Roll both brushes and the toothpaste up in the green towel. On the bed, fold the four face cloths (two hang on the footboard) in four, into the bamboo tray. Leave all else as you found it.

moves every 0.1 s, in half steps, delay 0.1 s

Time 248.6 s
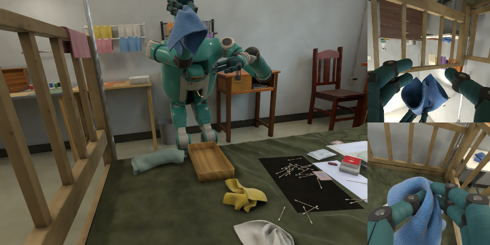C518 R502464438504545411405474483001t500492642i512510645m488510647e499504525 L536516471428521433568501427044t500531645i512470646m488470647e617531568

L500498500498500500500e540438496
Le534436497
Le530436496
L500498500e525436494
Le519438493
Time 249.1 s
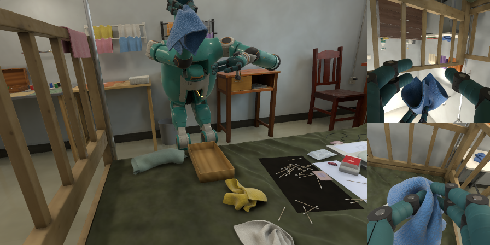C518 R502464438504545411405474483001t500492642i512510645m488510647e499504525 L536516471429520433568500427044t500531645i512470646m488470647e625518567

Le515436494
Le511438494
Le507442495
Lt500496500i500503500m500504500e503452495
R500500502 L498498500496502503500t500495500i500504500m500505500
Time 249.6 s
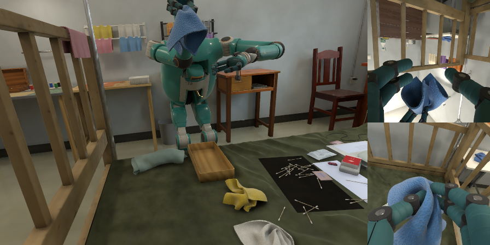C518 R502464438504545411405474483001t500492642i512510645m488510647e499504525 L536516471429520433568500427044t500531645i512470646m488470647e628501565

R503502504 L494498499493502507500i500504500m500505500
R505502507 L490496497490500512500t500496500i500504500m500505500
R505500509 L488496498486500516500t500499500i500501500m500501500
R506500511 L490496497483500519500t500493498i500505499m500505499
R506500511 L487496496483500519500t500499500i500502500m500501500
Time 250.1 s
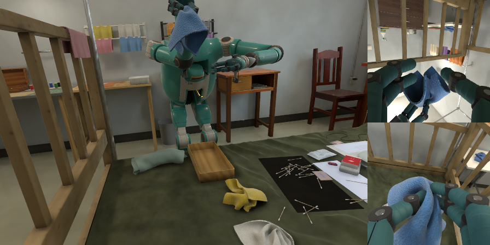C518 R503464440504545411405474483001t500492642i512510645m488510647e499504525 L534514471427507432568500426033t500525645i512475646m488476647e627506565

R506500511 L487496496483500519500t500494499i500504500m500505499
R506500511 L487496496483500519500t500502501i500500501m500499500
R506500511 L488496498483500519500
R506500511 L488496498483500519500m500498501
R506498511 L487496496483500519500
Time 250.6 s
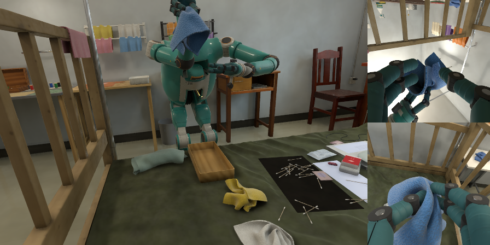C518 R505464443504545411405474483001t500492642i512510645m488510647e501506527 L530513470427483433568500426029t500523645i512477647m488477646e622519565

R505500509 L485494496485500518500
R505500509 L485496496485500518500
R506500511 L485496496483500519500
R506498511 L485496496483500519500
R506500511 L485496496485500518500
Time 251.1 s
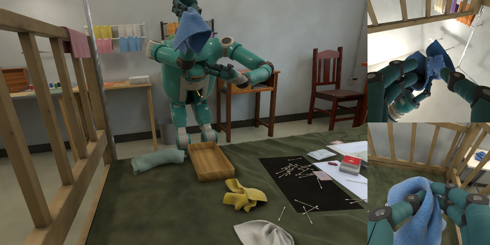C518 R506464446504545411405474483001t500492642i512510645m488510647e502506528 L526510469433458439567500426030t500524645i512477647m488477647e613528562

R506500511 L485496496485500518500
R505500509 L487496496483500519500
R507500509 L485496494483500519500
R506500511 L485494494485500518500
R506500511 L485494496484500516500
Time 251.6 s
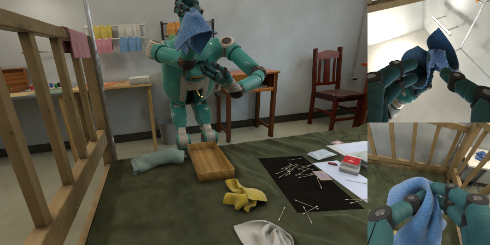C518 R508464449504545411405474482001t500492642i512510645m488510647e503507529 L523509467441440446567500426030t500524645i512477647m488477647e603532559

R503500510 L488494498486500514500
R503500506 L492496499490500512500
R503500504 L494498499493500507500
L498500498497500505500
hold
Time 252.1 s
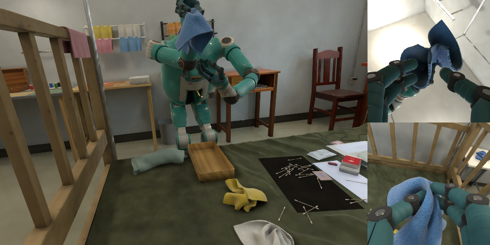C518 R509464451504545411405474483001t500492642i512510645m488510647e504507530 L521507467447429453567500426030t500524645i512477647m488477647e592535556

L500500500
hold
hold
hold
hold
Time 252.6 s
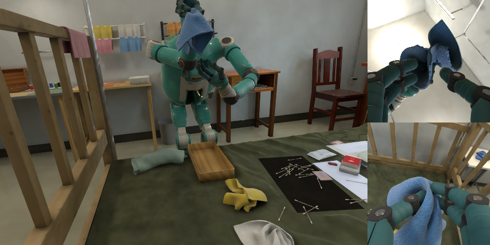C518 R509464451504545411405474482001t500492642i512510645m488510647e504507530 L521507467448429453567500426030t500524645i512477647m488477647e592535556

hold
L498494498
L497486496
L495476495
L493472491
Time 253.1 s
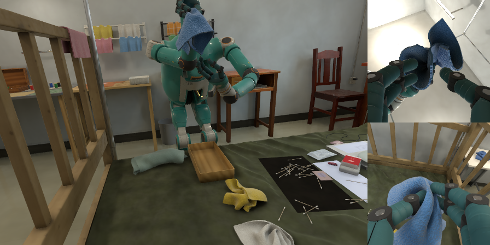C518 R509464451504545411405474482001t500492642i512510645m488510647e504507530 L520505466448429453567500426030t500524645i512477647m488477647e592534555

L491468491
L491468491
L493470493
L495474493
L495480495
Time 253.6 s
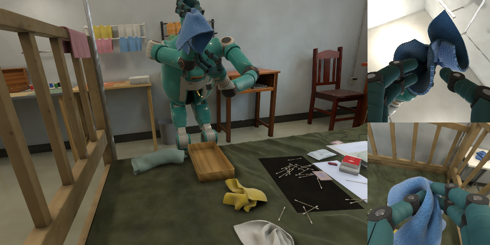C518 R509464451504545411405474483001t500492642i512510645m488510647e504507530 L518497464448429453567500426030t500524645i512477647m488477647e591531553

L495488497
L498494498
hold
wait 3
Lt500496500i500505500m500506500
hold
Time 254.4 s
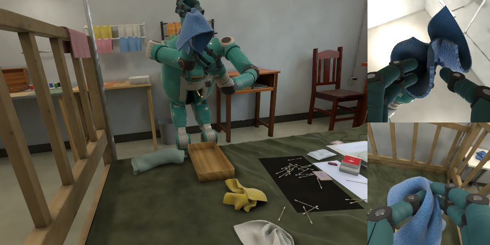C518 R509464451504545411405474482001t500492642i512510645m488510647e504507530 L517495464448429453567500426029t500523645i512477647m488478647e591530552

Lt500496500i500505500m500506500
Lt500496500i500505500m500506500
Lt500496500i500505500m500506500
Lt500496500i500505500m500506500
Lt500496500i500505500m500506500
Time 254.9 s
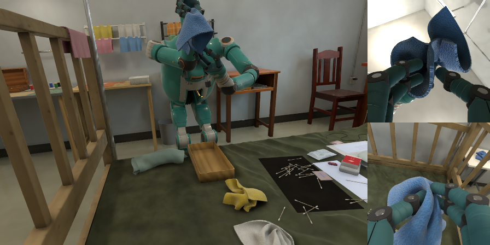C518 R509464451504545411405474482001t500492642i512510645m488510647e504507530 L517495464448429453567500426014t500517645i512485647m488487647e591530552

Lt500496500i500505500m500506500
Lt500496501i500505500m500506500
Lt500496501i500505500m500506500
Lt500495500i500506500m500506500
Lt500494500i500506500m500506500
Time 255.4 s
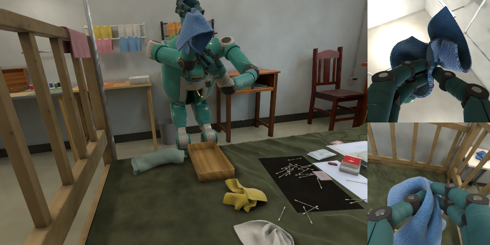C518 R509464451504545411405474482001t500492642i512510645m488510647e504507530 L517495464448429453567500426002t500512646i512491647m488494648e591530552

Lt500493499i500507499m500506499
Lt500497499i500508499
Lt500485493i500512495m500513494
Lt500474485i500520489m500522488
Lt500465478i500526484m500528483
Lt500466479m500527484
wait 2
